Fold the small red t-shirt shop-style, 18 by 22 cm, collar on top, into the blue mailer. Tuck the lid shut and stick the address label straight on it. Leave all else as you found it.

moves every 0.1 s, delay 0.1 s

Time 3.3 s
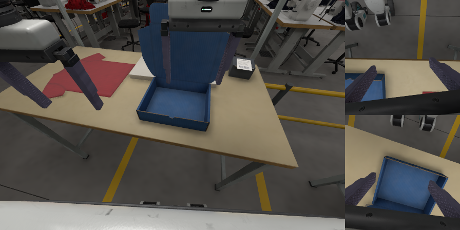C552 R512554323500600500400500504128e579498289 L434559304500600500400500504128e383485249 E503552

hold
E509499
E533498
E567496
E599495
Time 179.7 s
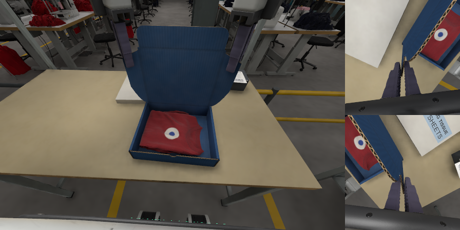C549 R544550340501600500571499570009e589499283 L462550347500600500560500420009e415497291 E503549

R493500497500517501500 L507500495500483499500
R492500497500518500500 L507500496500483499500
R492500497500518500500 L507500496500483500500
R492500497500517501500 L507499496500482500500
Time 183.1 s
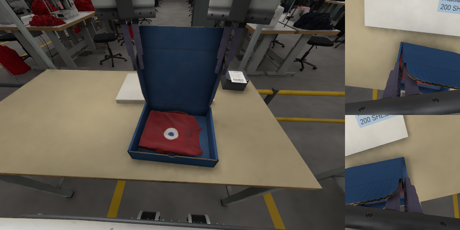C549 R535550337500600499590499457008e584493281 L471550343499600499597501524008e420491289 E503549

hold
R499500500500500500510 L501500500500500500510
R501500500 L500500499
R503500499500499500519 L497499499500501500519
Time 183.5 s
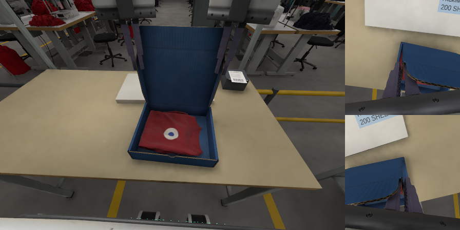C549 R535550337500600499590499456008e584493281 L471550343499600499597501525008e420491289 E503549

R504499498 L496499499
R504499498500500500515 L495500499500500500509
R504500498 L495500498
R505500498500500500509 L495500498500500500509
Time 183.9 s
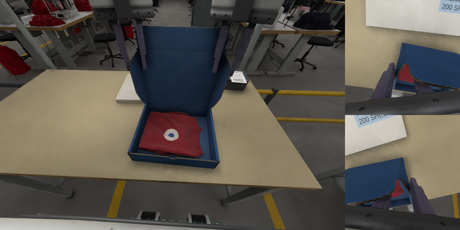C549 R536550336500600499590499457036e585493281 L469550342499600499597501524037e419491288 E503549

R505500497 L495500499
R505500498 L495500499
R503500499
hold
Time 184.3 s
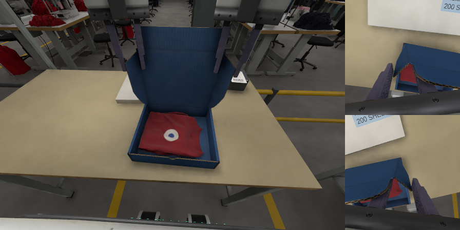C549 R538550335500600499590499457046e587493280 L467550342499600500597501524046e417491288 E503549

L500500500
hold
R499500500
R497500499500499501500 L502500499500501499500
R495500498501497501497 L504500498501503499497
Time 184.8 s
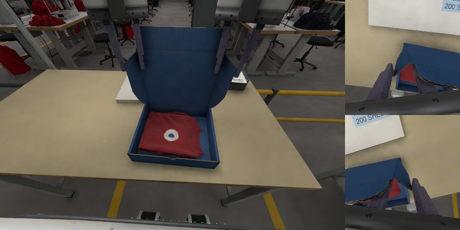C549 R539550335500600499590499457046e588493280 L467550342499600499597501524046e416491288 E503549

R494500498501496500500 L505500497501504499500
R493500499501496500500 L507500497500504500500
R491500500500495500497 L508500498500505500500
R491501500500494500496 L508500498500505500496
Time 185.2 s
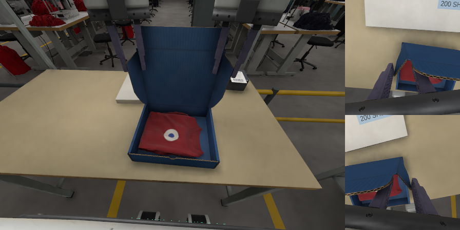C549 R536550334500600500592500462043e587493280 L469550341500600500598500519043e416491288 E503549

R491501500500494500500 L508500498500505499500
R491500500500494501500 L509500499500505499500
R491500501500495501500 L508501499500505500500
R491500502500495500497 L508501500500505500497
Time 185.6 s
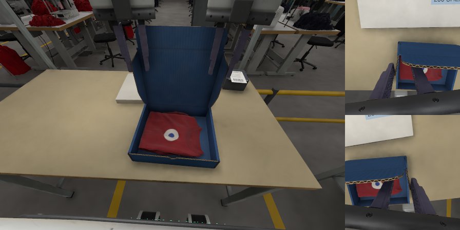C549 R533550334500600500596500471039e585493281 L472549340500600500599500511039e418491288 E503549

R493500502500496500500 L507500500500504500500
R494500502500496501500 L505500501500504499500
R497500500500494501500 L503500500500506499500
R499500499501492501500 L501500499500508498500
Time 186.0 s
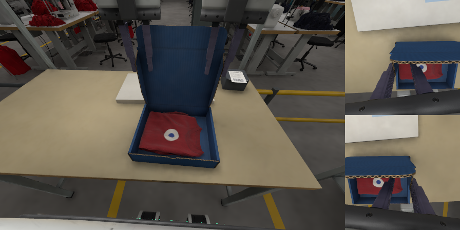C549 R530549335500600500597500477037e582493282 L475549340500600500600500504037e420491289 E503549

R500500498501490502500e505499497 L500500498500510498500
R500500498500488503500 L499500498500511498500e495500498
R500500498500487503500 L499500498500513497500
R501500498501486503500 L499500498500515497500
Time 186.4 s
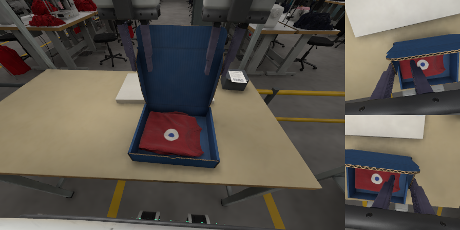C549 R530549334498600500600502492037e584493282 L475549339502600500599498490037e418492289 E503549

R501500498501485503500 L499500498500516497500
R501500498501483503500 L499500498500516497500
R501500498501483503500 L499500498501517497500
R502501498501482503500 L498500498501518496500
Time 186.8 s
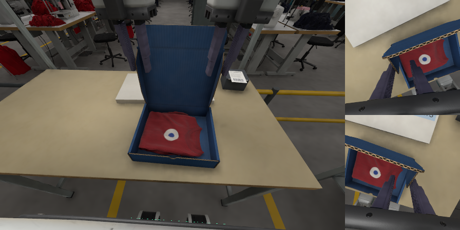C549 R530549333494600501599506514037e588495281 L474549338506600500594495467037e415493289 E503549

R502501498502481503500 L498500498501518496500
R503501498502481503500 L498500499501519497500
R503501498502481503500 L498501499501519497500
R503501498502481503500 L498501499502519496500
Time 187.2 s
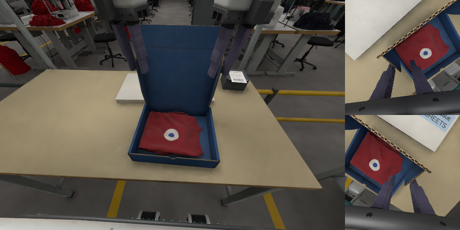C549 R531549332490599501591509541037e592498281 L473549338510600499582492443037e411496289 E503549

R503500499503481504500 L497501499502520496500
R503501499503481504500 L497501499502520496500
R503501499503481503500 L497501500502519496500e492504499
R503501499503481502500 L497501500503519496500
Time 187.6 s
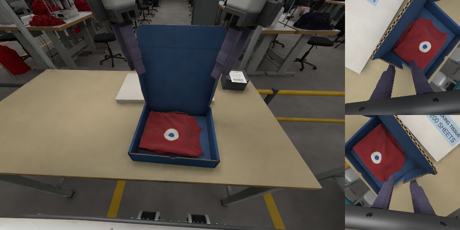C549 R533549331485599502575511565036e596501280 L471549337515599499562490422037e407499289 E503549

R503501500503481503500 L497501500503518497500
R503501500503482503500 L498501500503518497500
R503501500504483503500e507504497 L498501501503517497500
R502501500504484503500 L498501501503516496500
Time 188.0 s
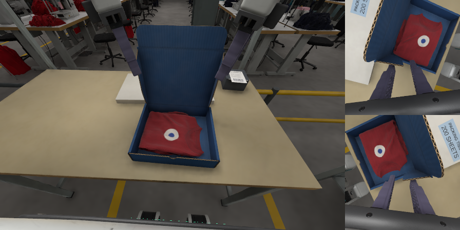C549 R534550331481598502554509583036e599504280 L470550337519598498538491408037e404501289 E503549

R502501500504484502500 L498501500503516497500
R502501501503485502500 L498501501503515497500
R502501501503487502500 L498501501503514497500
R502501501503488502500 L499501501502512497500
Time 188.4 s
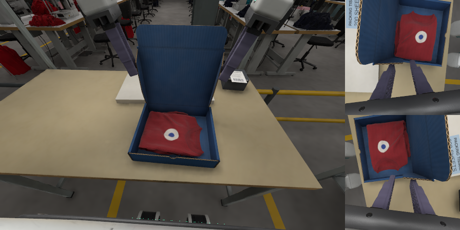C549 R536550331477597502533506594036e602506279 L468550338523597498515495401036e401504289 E503549

R502501500503489502500 L499501500502511498500
R501501500503491502500 L499501501502509498500
R500500501502494501500 L499500501502505499500
L500500500
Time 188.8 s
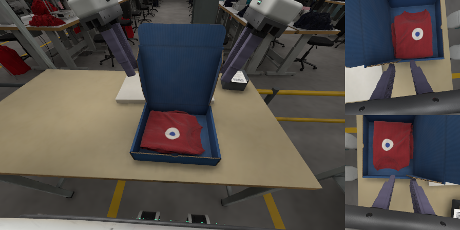C549 R536550331474597503518502598036e604508279 L468550338526597497499498400036e400506289 E503549

R500500500 L501500500500501500500
hold
R500500500
hold
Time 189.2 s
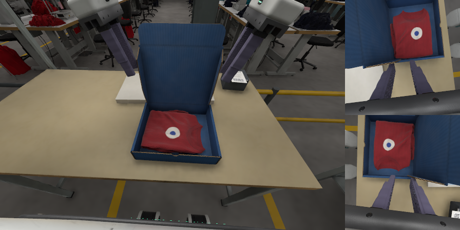C549 R536550332474597503515501599036e604508279 L468550338526597498497498400036e400506289 E503549

hold
hold
R499501498 L500501497
R499501495 L500501495
R499502493 L500501493
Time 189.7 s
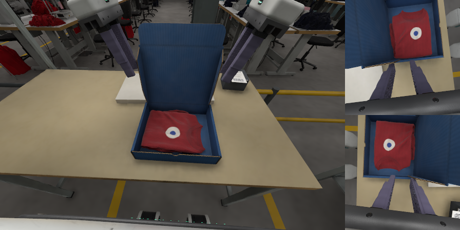C549 R536550331474597503516501599036e604508279 L468550337526597497497498400036e399506289 E503549

R499502492 L500501492
R499503491 L500502491
R499503490 L500502491
R499503491 L499502491
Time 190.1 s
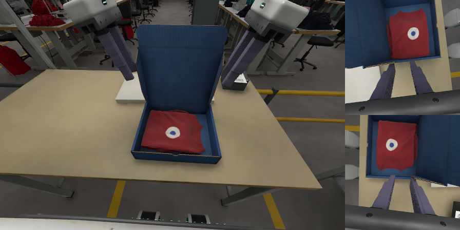C549 R536551327474597503516501599036e606508277 L468551334526597498497498400036e397507287 E503549

R499503492 L499502492
R499503493 L500503493
R499503494 L500502494
hold
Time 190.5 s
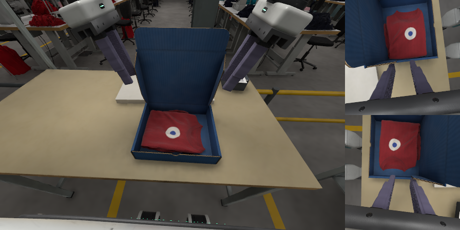C549 R536552324474597503516501599036e608509276 L467552330526597498497498400036e394507286 E503549

hold
hold
R500502497 L500502497e498497497
R499504493 L500504493
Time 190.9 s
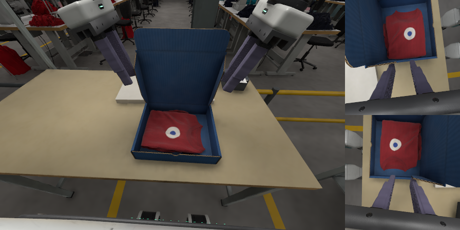C549 R536552323474597503516501599036e608509275 L467552330526597498497498400036e394507285 E503549

R499505490 L500504490
R499506489 L500505489
R499507488e506500494 L500505488
R499508487 L500506487
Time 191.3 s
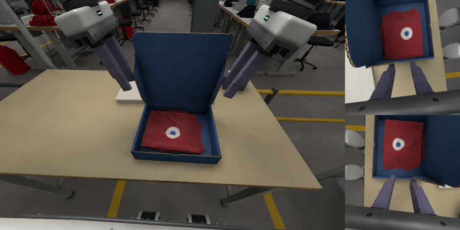C549 R536555319474597503516501599036e610510274 L467554325526597498497498400036e392507283 E503549

R499508487 L499508487
R499509487 L499509487
R499510488 L499509486
R499511488 L500510486
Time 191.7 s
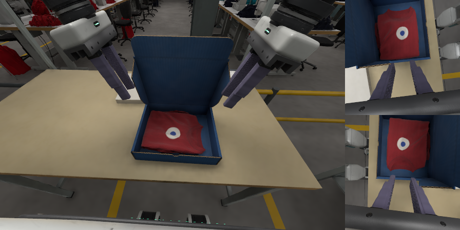C549 R535558313474596503516501599036e613511271 L466558320526597498497499400036e388509281 E503549

R499513488 L500511488
R499514488 L499511489
R500514490 L499511490
R500515491 L500511491
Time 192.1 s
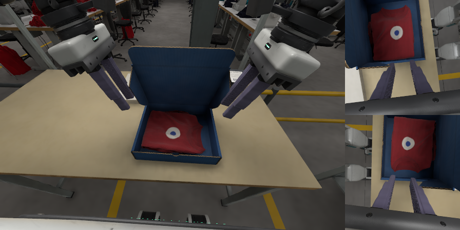C549 R535562308474596504515500599036e616513269 L466562314526597498497499400036e385511279 E503549

R500514492 L500510492
R500513493 L500509492
R500509494 L499508493
R500507495 L499506494
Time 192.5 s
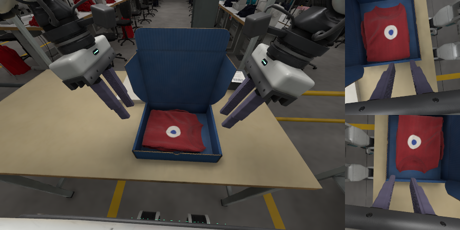C549 R535568304474597503515501599036e618515268 L466566310526597498497498400036e383513278 E503549

R500504497 L500504497
hold
hold
hold
R499491501500500502500 L500504500
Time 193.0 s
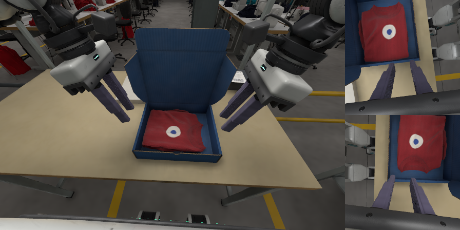C549 R535569303474597503515501599036e618516267 L466568309526597498497498400036e382513277 E503549

R498482503501499505500 L500509501
R497477504502499507500e505496491 L500512501
R496475504502499508500 L501513501501500501500
R495472506502498508500 L501515501e502501502
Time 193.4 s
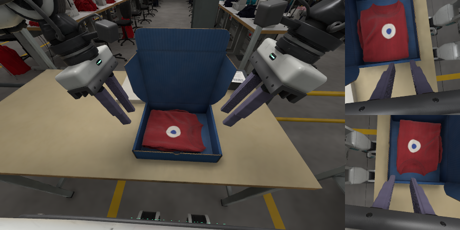C549 R534563304468595504514501599036e619515265 L466571309526597497497498400036e382515278 E503549

R494469508503498509500 L502517502500501501500
R491468509503498510500 L501517502500501501500
R489467511503498510500 L501518501
R488467513503498510500 L501518501501500501500
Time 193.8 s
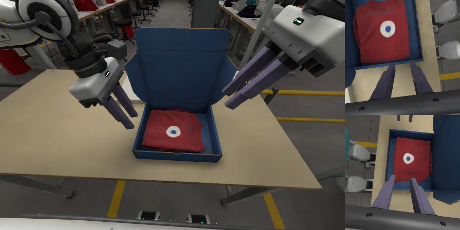C549 R531549307455589507512499599036e620514263 L467578310524597498496499400036e383516279 E503549

R486467515503498511500 L501518502
R485468517503498511500 L501518502501501501500
R483469519503498511500e493496508 L501517501
R482471520503497512500e492496509 L501515501500500501500
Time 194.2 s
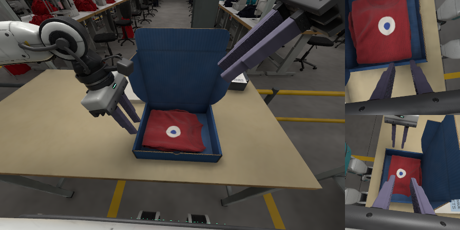C549 R525535314441580509509496600036e618513266 L467586311523597499495500400036e383519281 E503549

R482473521503498512500 L501514501500500501500
R482476523503498511500 L501513502
R481479524503498510500 L501510500
R481482524503498510500 L500505500
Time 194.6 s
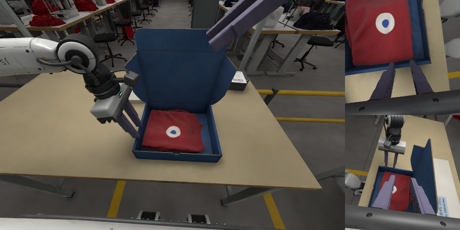C549 R517523323428569509506493600036e613512271 L468593311522598499495500400036e384521282 E503549

R482485524503499510500
R485490524503499507500 L500501500500500501500
R486494523502500504500
R488498521501500502500
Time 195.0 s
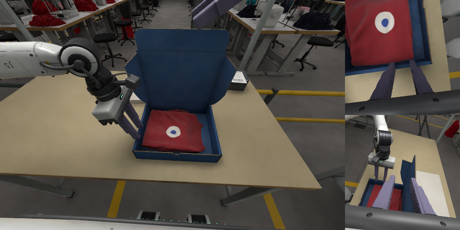C549 R509516334419558509504490599036e607513278 L468594311521598499495500400036e384521283 E503549

R491501518
R496502510
R499501503
hold
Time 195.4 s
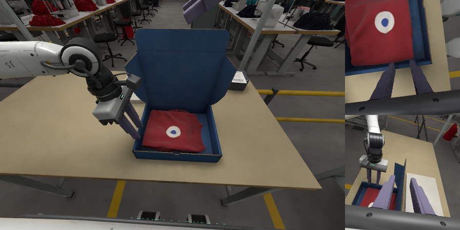C549 R505516341418557509504489599036e602513283 L468594311521598499495500400036e385521283 E503549

hold
R500504502 L500502500
R500508503499500500500
R500511503
R500512502499500500491
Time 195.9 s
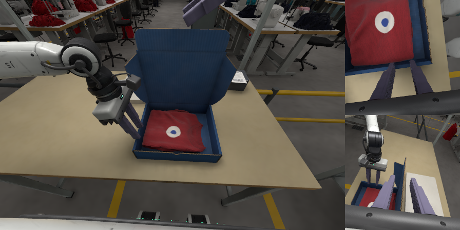C549 R505518341418557509504490599036e602514283 L468594311521598499495500400036e385521283 E503549

R501514502
R501515502500500500482
R500514502
R499513502500500500491
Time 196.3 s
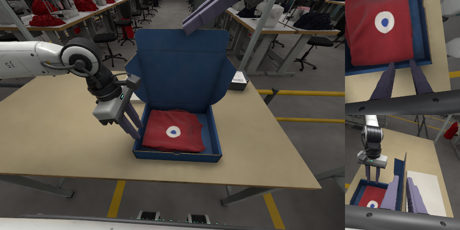C549 R506523342418557509504490599018e603517283 L468594311521598499495500400036e385521283 E503549

R500511502
R500509501
R500505500
R500502500501500500500
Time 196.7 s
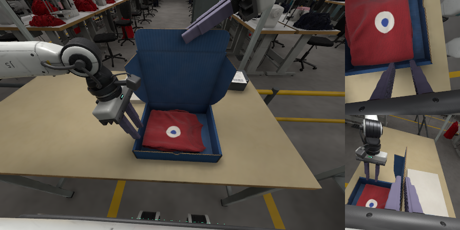C549 R505528343418557509504490599009e604520283 L468594311521598499495500400036e385521283 E503549

R500500501504500500500
R500499501507500500500e506497494
R500500501509500500500
R500500501510500499500
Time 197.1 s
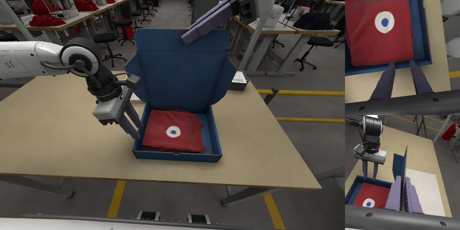C549 R505529343418556512504485599009e606520282 L468594311521598499495500400036e385521283 E503549

R500500500510500499500
R500500499511500500500
R500500498513500500500
R500501497514500499500
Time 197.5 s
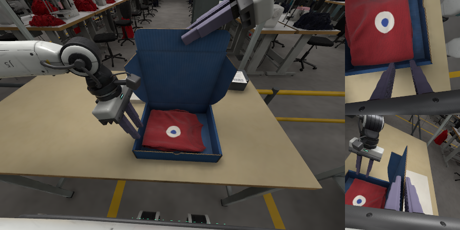C549 R505528343419554521504469595009e609520279 L468594311521598499495500400036e385521283 E503549

R500501497514500499500
R500502497514500499500
R500503497515500499500
R500503497516500499500
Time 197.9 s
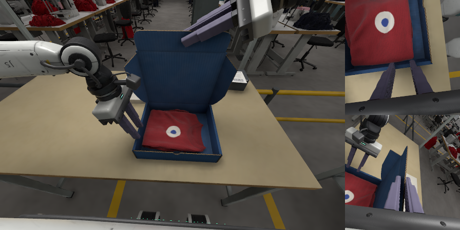C549 R505528341419549533504449586010e614522275 L468594311521598499495500400036e385521283 E503549

R500504497517501499500
R501504497517501499497
R501505497517500499506
R501506499518500499500
